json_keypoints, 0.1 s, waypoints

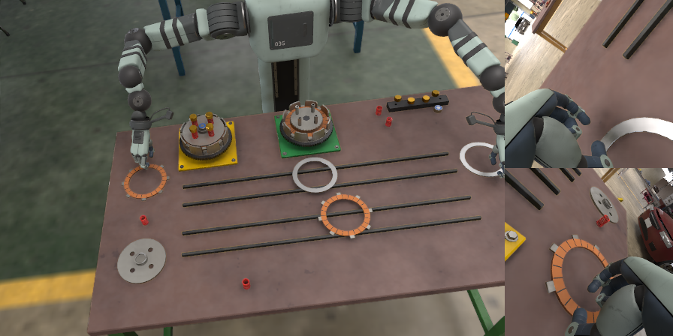R 420 -503 24, -1 0 -100, 97 -25 -1, 14, tips 14 21 90, 14 58 91, 5 36 63, -8 34 55. L 623 517 26, -1 1 -100, -100 0 1, 14, tips 14 -20 90, 14 -58 91, 5 -37 63, -8 -34 56. Base. Camera 1333 -166 1052, -63 -1 -78, 9 99 -9
{"right": {"points": [420.8, -503.3, 144.0, 403.8, -498.9, 24.1, 436.4, -507.5, 23.9], "thumb": [13.9, 21.2, 90.2], "index": [14.3, 58.5, 91.2], "middle": [5.3, 36.4, 62.7], "ring": [-8.1, 34.1, 55.2]}, "left": {"points": [623.4, 515.7, 145.6, 605.7, 516.6, 25.7, 639.9, 516.6, 25.5], "thumb": [13.9, -20.3, 90.5], "index": [14.4, -57.9, 91.2], "middle": [5.0, -36.5, 62.6], "ring": [-8.5, -33.7, 56.0]}, "base": [0.0, 0.0, 0.000]}

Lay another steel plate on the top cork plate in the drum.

{"right": {"points": [421.2, -503.3, 143.9, 404.1, -499.2, 24.1, 436.1, -507.5, 23.8], "thumb": [13.9, 21.2, 90.3], "index": [14.3, 58.6, 91.2], "middle": [5.0, 36.5, 61.8], "ring": [-8.1, 34.1, 55.3]}, "left": {"points": [622.8, 516.9, 145.0, 605.4, 517.3, 25.0, 639.9, 516.9, 25.0], "index": [14.4, -58.2, 91.2], "middle": [5.0, -35.9, 62.1], "ring": [-8.5, -33.6, 56.1]}, "base": [0.6, -0.5, 0.000]}
